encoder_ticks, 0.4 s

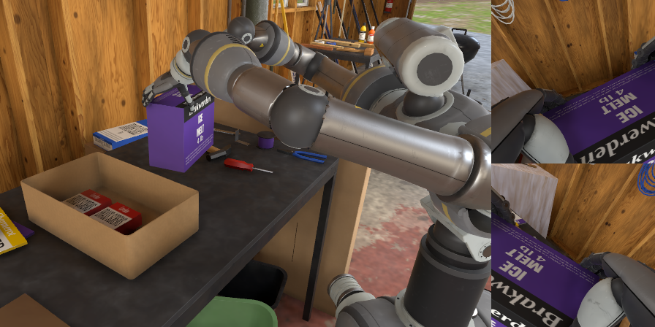R joints 30 91 25 115 -104 78 -120, 616 -428 1072, 16 20 -97, 86 -50 3, 81, tips 12 -8 103, 17 99 98, 3 98 99, -11 100 96, -23 94 81. L joints 135 -14 -85 57 85 -57 53, 684 -308 1073, -15 -33 -93, -87 49 -3, 81, tips 12 8 103, 17 -99 98, 2 -98 100, -11 -101 95, -24 -93 82. Torso joints 133. Camera 726 610 1366, -22 -87 -44, -97 22 6
2387,3086,2334,3352,867,2933,681,81,12,-8,103,17,99,98,3,98,99,-11,100,96,-23,94,81,3580,1894,1082,2701,3018,1396,2652,81,12,8,103,17,-99,98,2,-98,100,-11,-101,95,-24,-93,82,133

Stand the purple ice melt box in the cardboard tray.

2285,3327,2366,3370,948,2834,903,79,15,22,105,18,81,104,3,89,101,-11,97,97,-23,94,81,3608,1991,1092,2709,3135,1381,2496,79,14,-21,105,18,-81,104,3,-88,102,-12,-99,96,-24,-94,82,133
